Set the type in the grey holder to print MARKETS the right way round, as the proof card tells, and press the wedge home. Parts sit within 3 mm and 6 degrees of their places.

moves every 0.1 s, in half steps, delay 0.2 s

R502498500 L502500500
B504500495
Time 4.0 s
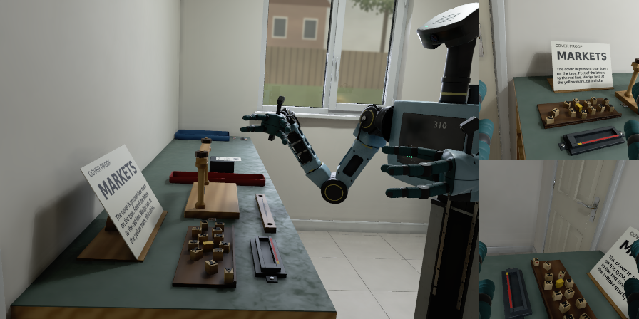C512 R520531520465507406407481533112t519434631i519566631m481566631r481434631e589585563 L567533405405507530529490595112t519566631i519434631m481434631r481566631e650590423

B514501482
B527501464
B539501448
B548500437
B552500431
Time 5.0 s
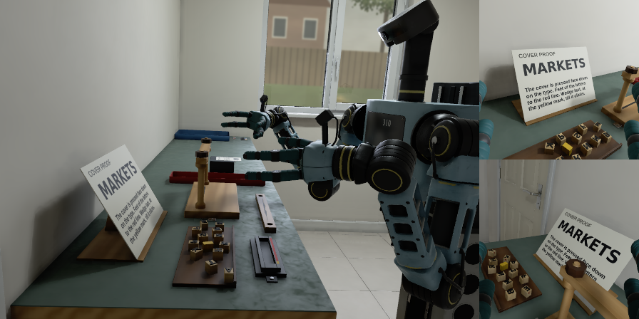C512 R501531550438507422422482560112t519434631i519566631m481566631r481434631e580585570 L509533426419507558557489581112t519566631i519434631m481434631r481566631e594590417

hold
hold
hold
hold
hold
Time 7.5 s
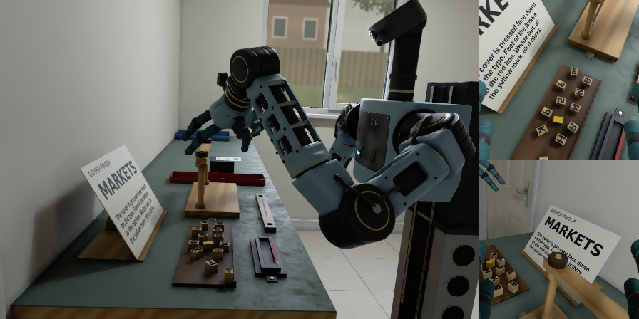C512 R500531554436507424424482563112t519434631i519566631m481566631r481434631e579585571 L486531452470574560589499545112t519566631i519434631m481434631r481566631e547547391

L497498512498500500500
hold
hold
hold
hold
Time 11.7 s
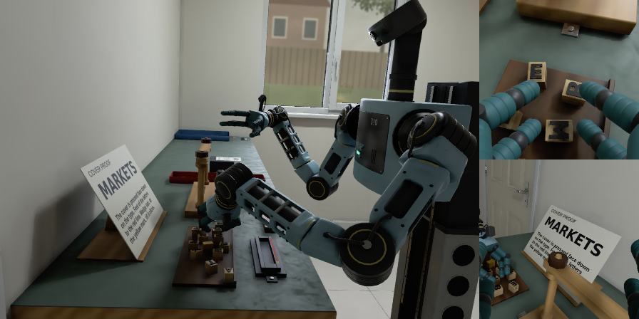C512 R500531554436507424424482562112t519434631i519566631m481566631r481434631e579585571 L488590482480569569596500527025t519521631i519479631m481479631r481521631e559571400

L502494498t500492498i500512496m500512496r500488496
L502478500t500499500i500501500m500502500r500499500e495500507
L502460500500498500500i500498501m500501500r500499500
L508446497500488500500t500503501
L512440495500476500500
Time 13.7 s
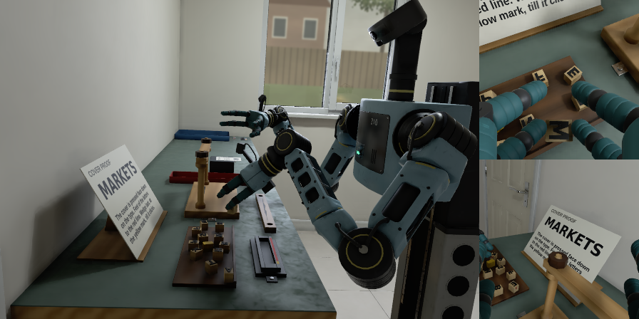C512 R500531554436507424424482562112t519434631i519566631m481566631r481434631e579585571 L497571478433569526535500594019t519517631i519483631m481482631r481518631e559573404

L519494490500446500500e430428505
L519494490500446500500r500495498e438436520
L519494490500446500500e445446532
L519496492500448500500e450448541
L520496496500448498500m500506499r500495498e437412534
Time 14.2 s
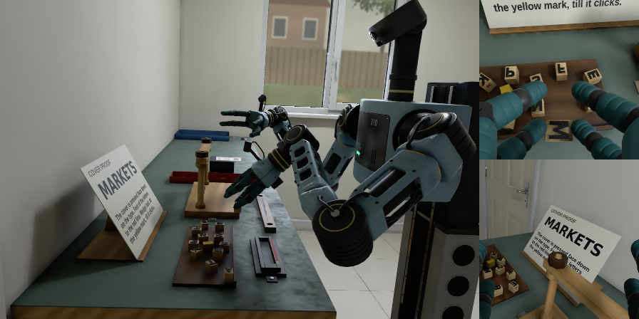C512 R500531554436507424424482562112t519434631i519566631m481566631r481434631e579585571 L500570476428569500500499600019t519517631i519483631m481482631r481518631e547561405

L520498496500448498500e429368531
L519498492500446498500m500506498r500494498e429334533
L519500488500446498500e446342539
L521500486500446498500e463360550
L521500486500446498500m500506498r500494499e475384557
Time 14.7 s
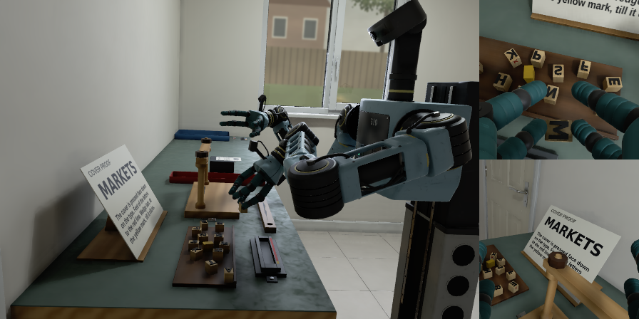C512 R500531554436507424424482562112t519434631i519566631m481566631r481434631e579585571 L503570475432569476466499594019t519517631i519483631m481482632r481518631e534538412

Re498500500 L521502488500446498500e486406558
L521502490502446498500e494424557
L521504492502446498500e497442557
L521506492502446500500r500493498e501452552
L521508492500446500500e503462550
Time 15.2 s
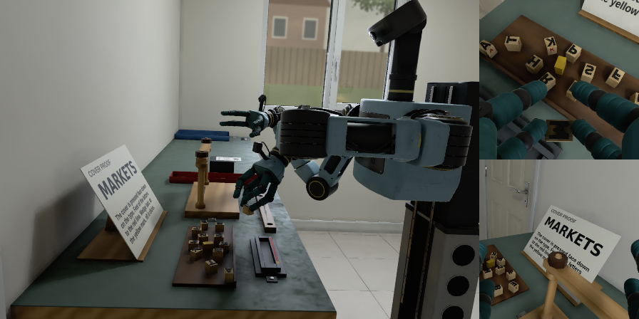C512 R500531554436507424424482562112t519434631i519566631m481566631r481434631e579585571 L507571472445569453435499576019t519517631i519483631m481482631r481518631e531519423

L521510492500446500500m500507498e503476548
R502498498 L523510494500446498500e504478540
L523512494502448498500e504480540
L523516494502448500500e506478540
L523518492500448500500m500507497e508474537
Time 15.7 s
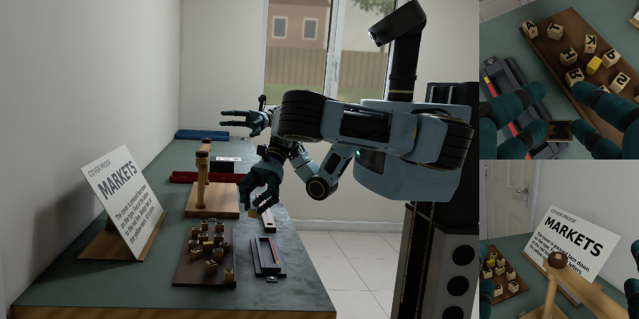C512 R500531554436507424424482562112t519434631i519566631m481566631r481434631e579585571 L512573471466569437412500548019t519517631i519483631m481482631r481518631e532513432

L523520492500448500500e510474537
L525524491500448500500r500492497e511472535
L525528493502448500500e511476533
L523534494502452500500e509486529
L522538494502460500500
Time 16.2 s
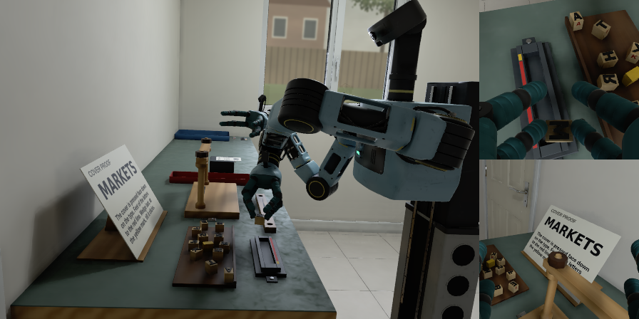C512 R500531554436507424424482562112t519434631i519566631m481566631r481434631e579585571 L517578469489569429401500515019t519517631i519483631m481482631r481518631e534508440

L516530494500474500500
Lm500508498
hold
hold
hold
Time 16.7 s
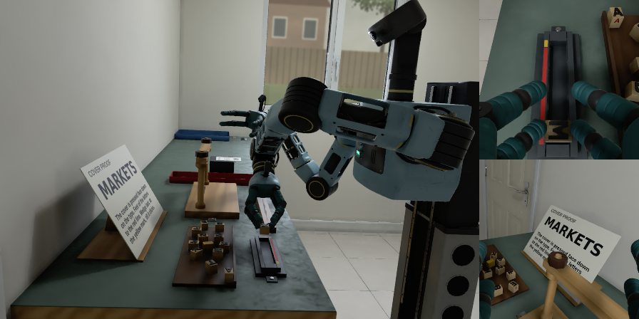C512 R500531554436507424424482562112t519434631i519566631m481566631r481434631e579585571 L520583469502569428400500496019t519517631i519483631m481482631r481518631e534509442

L502514498502500500500
L502526498
L502532498m500509498
L502528498
L502522500
L502518500
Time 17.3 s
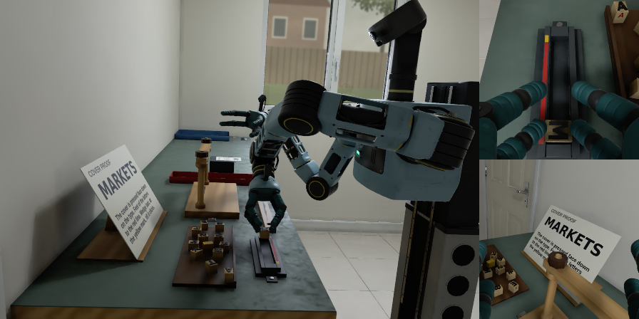C512 R500531554436507424424482562112t519434631i519566631m481566631r481434631e579585571 L520587469503570428400500496019t519517631i519483631m481482631r481518631e534511443

L502514500
L502510500t500506500i500494500m500503498r500498498
Lt500509500i500491500m500498498r500503498
Lm500496498r500504499
Lm500495499r500505499
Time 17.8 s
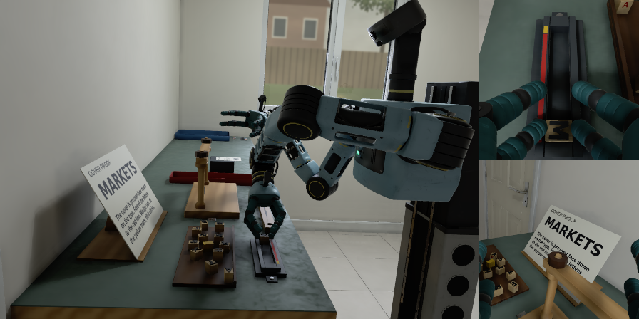C512 R500531554436507424424482562112t519434631i519566631m481566631r481434631e579585571 L520590469503570428400500496024t519521631i519480631m481482631r481519631e534513444

Lm500494500r500505501
Lm500494500r500504501
Lm500496501r500503501
hold
Lm500499501
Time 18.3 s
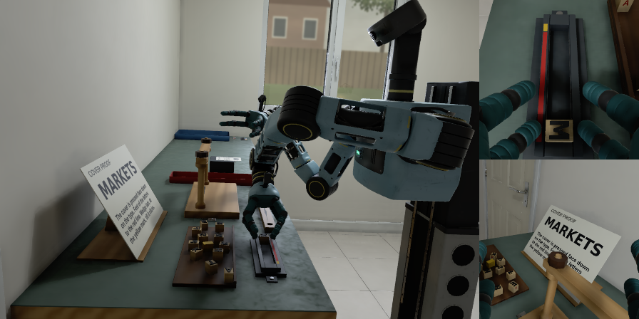C512 R500531554436507424424482562112t519434631i519566631m481566631r481434631e579585571 L520590469503570429400500496036t519526631i519474631m481475630r481525630e534513444

hold
hold
hold
hold
L502500496
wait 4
L502478498
L502460498500504500500
L497452492502516500500
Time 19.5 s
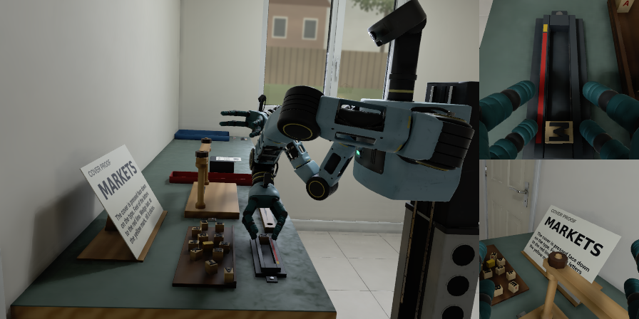C512 R500531554436507424424482562112t519434631i519566631m481566631r481434631e579585571 L520590469503570429400500496036t519526631i519474631m481474631r481526631e533513443

L493458487502530500500i500501500
L484472477502544500500t500496499i500507498m500506499r500494499
L475482468504550500500t500499500i500501500m500500501r500500501
L468488461504552500500t500495499i500508498m500507499r500493499
L461490454504552500500t500500501i500498501m500499501r500501501
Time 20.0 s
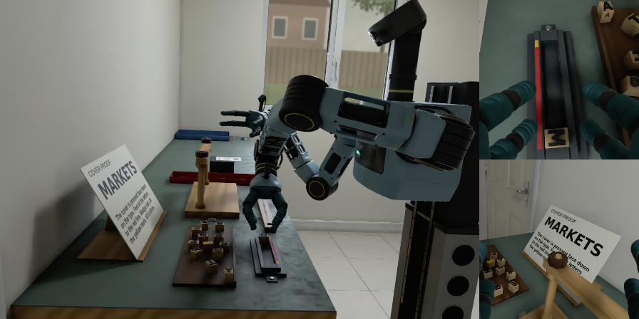C512 R500531554436507424424482562112t519434631i519566631m481566631r481434631e579585571 L518583467491571430401500512032t519525631i519477631m481476630r481524630e534506439

L459492450504552500500m500499500r500501500
L457494446504552498500
L456494442504552498500t500501500
L458496438502552498500
L458496436502552498500
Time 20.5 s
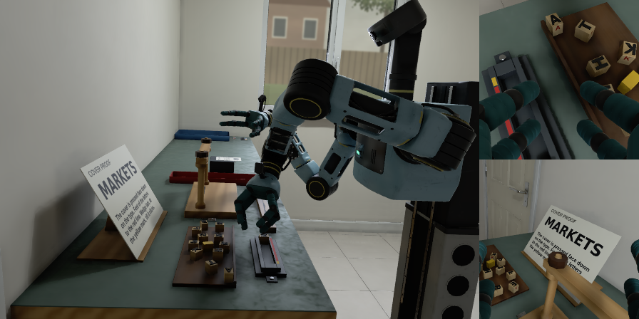C512 R500531554436507424424482562112t519434631i519566631m481566631r481434631e579585571 L509582458469573439411500546032t519524632i519476631m481476631r481524631e535499426

L460498436504552498500
L464498435504552498500
L465498433504552498500e535498388
L471498432502552498500e542518371
L475500432502552498500e551542360
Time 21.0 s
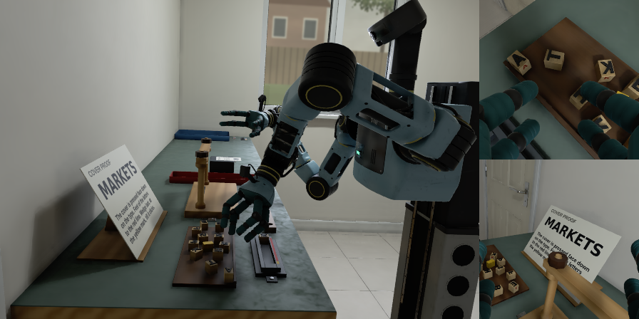C512 R500531554436507424424482562112t519434631i519566631m481566631r481434631e579585571 L500581446451575455433500574033t519525631i519475631m481475631r481524631e540494409

L479502432502552498500e563554359
L485502433502552498500e575560366
L492502435502552498500e590566371
L498504438502552498500e601570382
L505512445500548500500e599570402
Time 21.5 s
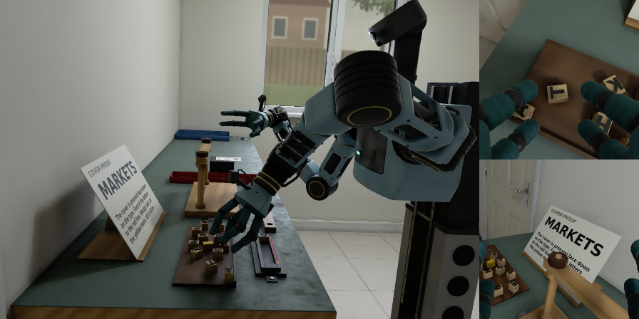C512 R500531554436507424424482562112t519434631i519566631m481566631r481434631e579585571 L495582434441577476462500593033t519525631i519475631m481475631r481524631e552504382

L510518455500540500500e587562427
L509516469500528500500e560544456
hold
L503504494
hold
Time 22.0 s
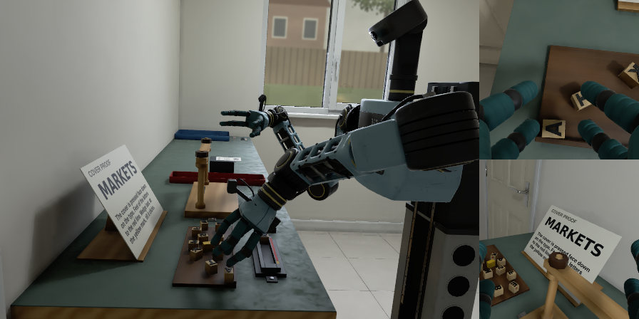C512 R500531553436507424424481562112t519434631i519566631m481566631r481434631e579585571 L495584425437578493489500599033t519525631i519475631m481475631r481524631e568514368

hold
hold
L500512500e494512503
L500524500e494522501
L500534500
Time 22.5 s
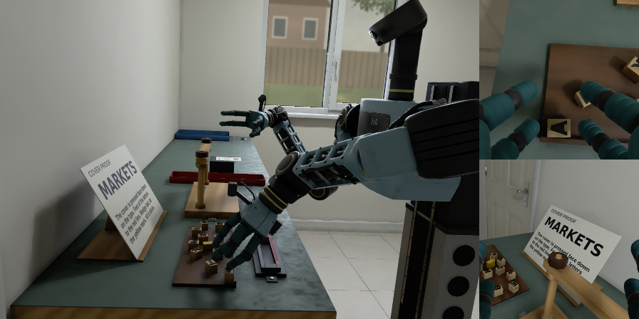C512 R500531553436507424424481562112t519434631i519566631m481566631r481434631e579585571 L495585425437578495491500600033t519525631i519475631m481475631r481524631e568515367

L502534500
hold
L502512500
hold
Lt500495500i500506500m500505500r500495500
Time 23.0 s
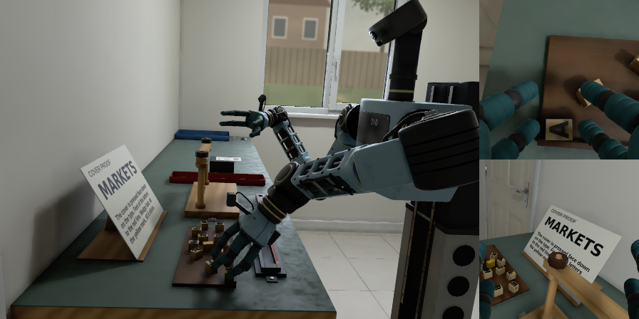C512 R500531553436507424424481562112t519434631i519566631m481566631r481434631e579585571 L495590425437578494491500600033t519525631i519475631m481475631r481524631e567518368

hold
Lt500494500i500506500
Lt500499500i500502500m500501500r500499500
Lt500494498i500509497m500508498r500492498
Lt500499500i500501500m500503500r500498500
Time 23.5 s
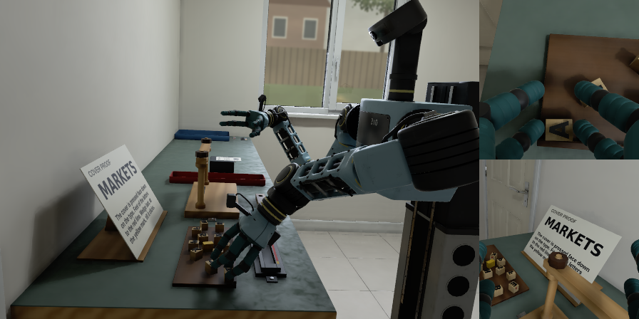C512 R500531553436507424424481562112t519434631i519566631m481566631r481434631e579585571 L495591425437578495491500600021t519519631i519481631m481480631r481520631e567518368

L502496500t500495499i500507498m500506498r500494498
L502480500t500493498i500511496m500512496r500488496
L502458500t500501500i500498500m500501500r500499500
L505438506498510500500t500504501i500494502m500501501r500499501
L505426512498522500500
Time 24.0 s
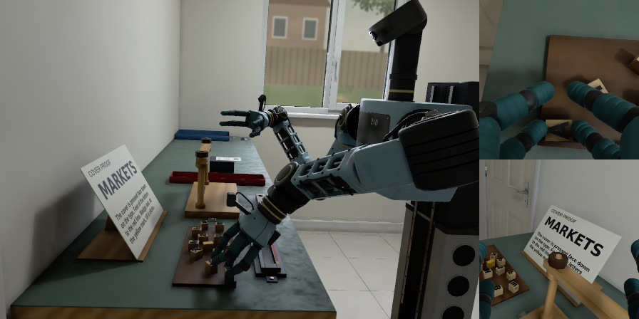C512 R500531553436507424424481562112t519434631i519566631m481566631r481434631e579585571 L495588425437578495491500600006t519513629i519490628m481482631r481518631e567518367

L508426521500534500500
L509432527500544500500
L511442535500550500500m500503499r500497499
L512450541500552500500
L513458547500552500500
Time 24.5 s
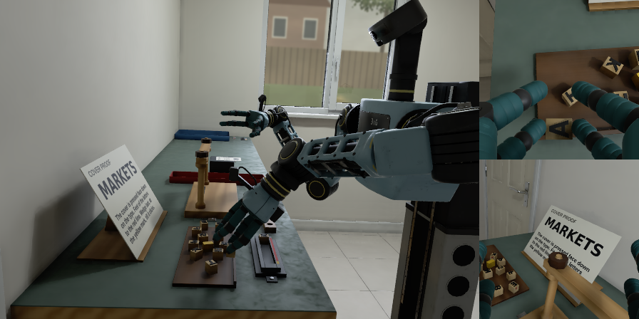C512 R500531553436507424424481562112t519434631i519566631m481566631r481434631e579585571 L496575429438578507512500599018t519517631i519483631m481481632r481519632e574515364

L513466551500552500500m500503499r500497499
L513474555502554502500e502484502
L516484557502554500500m500504499e494484505
L518490559502554500500r500496499
L520498560500554500500
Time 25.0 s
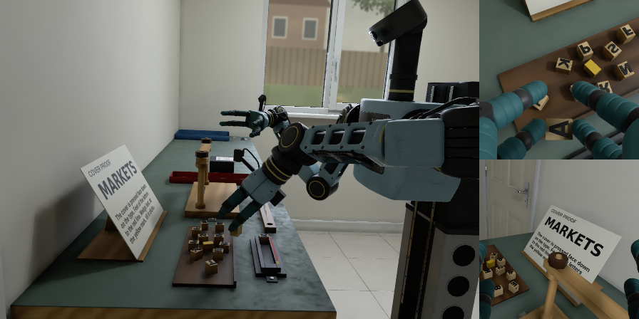C512 R500531553436507424424481562112t519434631i519566631m481566631r481434631e579585571 L499569439444578529546501589018t519517631i519483631m481481632r481519632e576513364

L522504564500554500500
L525510566500554500500m500504499
L527518566502552500500
L531522565502552500500m500505498r500495498
L534528561502552500500
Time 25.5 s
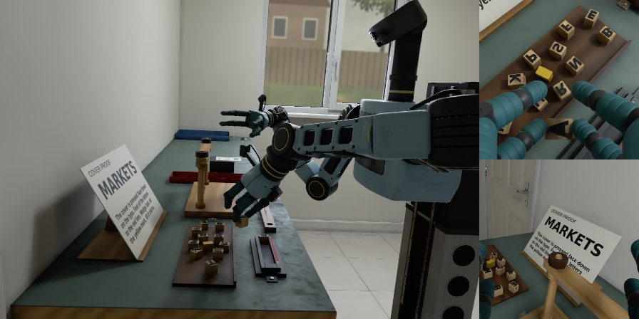C512 R500531553436507424424481562112t519434631i519566631m481566631r481434631e579585571 L503570452458578546575501567018t519517631i519483631m481481632r481519632e571512366

L536530559500554500500
L539534554500554500500
L543534550500554500500
L546534544502554500500
L548534538502552500500m500505499e470516517
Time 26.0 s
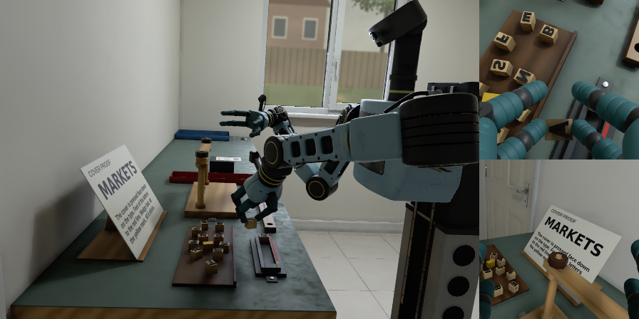C512 R500531553436507424424481562112t519434631i519566631m481566631r481434631e579585571 L509575462475578557592501540018t519517631i519483631m481482631r481518631e565512369

L547536528502548500500r500495499
L542536518502540500500m500506499
L529528509500526500500r500494498
L518516504500514500500m500506498r500494498
hold
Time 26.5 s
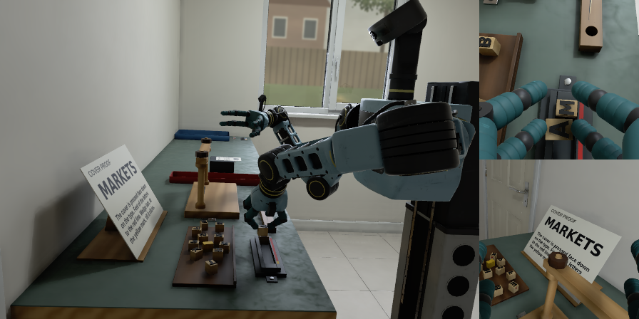C512 R500531554436507424424481562112t519434631i519566631m481566631r481434631e579585571 L518582469494578563600500509018t519517631i519483631m481482631r481518631e560516372

L504500500
hold
Lr500494498
L502500500m500506498
L502510502r500493498
L500520504500502500500
L500526504
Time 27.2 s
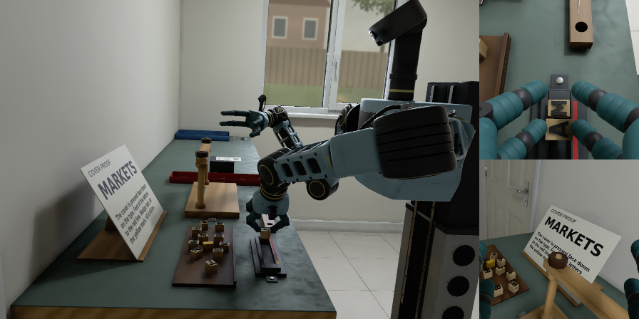C512 R500531553436507424424481562112t519434631i519566631m481566631r481434631e579585571 L520584469497578563600500505018t519517631i519483631m481482631r481518631e559517373

L500524502m500507498
L502520502
L502518502
L502514502
L502512502t500506500i500494500m500500498r500499499
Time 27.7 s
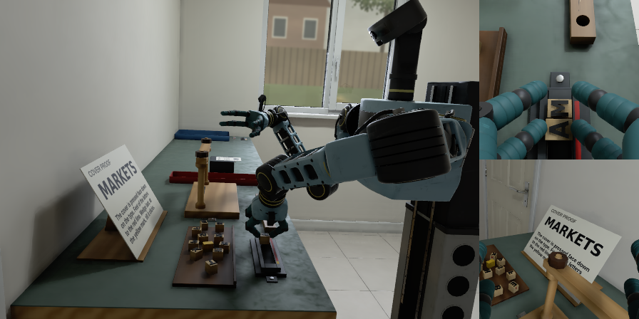C512 R500531553436507424424481562112t519434631i519566631m481566631r481434631e579585571 L519588470498578563600500504018t519517631i519483631m481482631r481518631e557519374

Lt500509500i500491500m500496498r500503499
Lm500495499r500505499
Lm500494499r500506499
Lm500495501r500506500
Lm500496501r500504501
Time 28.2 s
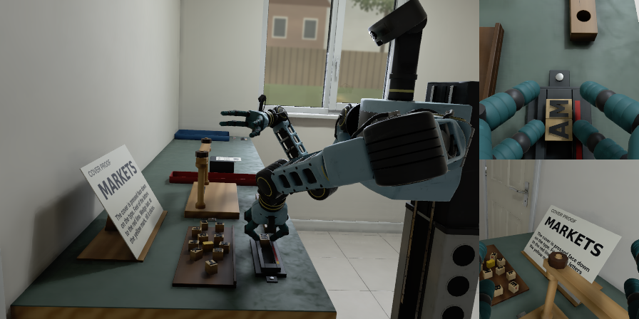C512 R500531554436507424424481562112t519434631i519566631m481566631r481434631e579585571 L519590470498578563600500504034t519526631i519475631m481478630r481521630e557519374

hold
hold
hold
L502480500
L500462500500496500500
L496456498500482500500
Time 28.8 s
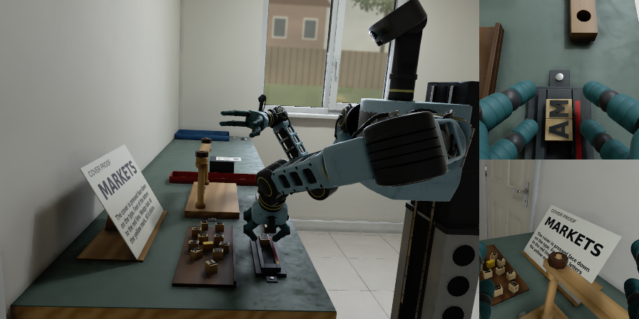C512 R500531554436507424424482562112t519434631i519566631m481566631r481434631e579585571 L519590470498578563600500504036t519526631i519474631m481474631r481526631e557519374

L491464495502468500500i500501500m500501500r500499500e515472492
L487476493502456502500t500496499i500507498m500506499r500493498
L485484493502450502500t500499500i500501500m500500501r500499500
L485488493502448502500t500495499i500508498m500507498r500492498
L485492493502448500500t500500501i500498501m500499501r500502501
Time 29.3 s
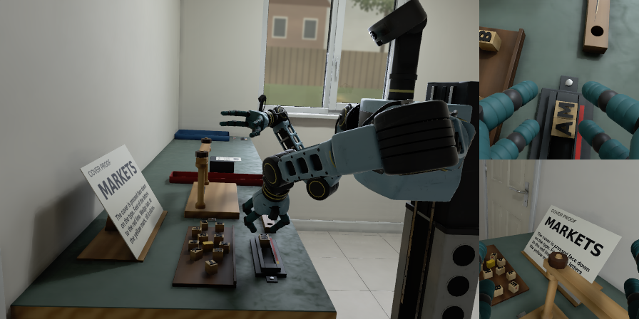C512 R500531553436507424424481562112t519434631i519566631m481566631r481434631e579585571 L518584469487577562598500520032t519525630i519477630m481476630r481523630e559515373

L485492493502448500500r500502501
L485494493502446502500
L485494493502446502500
L485494493504446504500
L485494491504446504500
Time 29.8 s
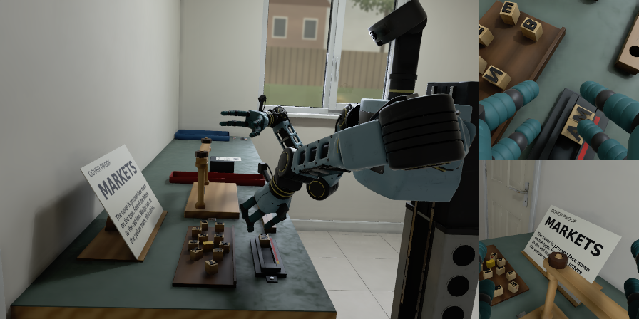C512 R500531553436507424424481562112t519434631i519566631m481566631r481434631e579585571 L514582468464577553583500556032t519524631i519476631m481476631r481524631e561514372

L485496491504446504500
L485496491502446504500
L485496493502446502500
L485496493502446502500e463510530
L487496493502448502500e459504536
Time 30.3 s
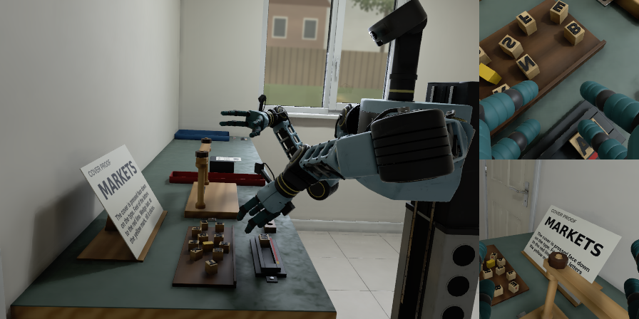C512 R500531553436507424424481562112t519434631i519566631m481566631r481434631e579585571 L510582466446575538558500581033t519524631i519475631m481476631r481524631e557519374

L487496493500448504500
L487498491500448504500
L487498491500448504500
L487498491500446504500
L487498491500446502500
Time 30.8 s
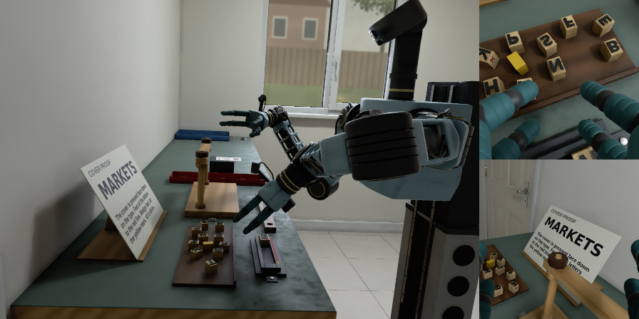C512 R500531554436507424424481562112t519434631i519566631m481566631r481434631e579584570 L507581464435574518526500596033t519524631i519475631m481476631r481524631e550520381

L487498493500446502500
L487498493498448502500
L487498493498448502500
L489498493498448504500
L489498493500448504500e468508559
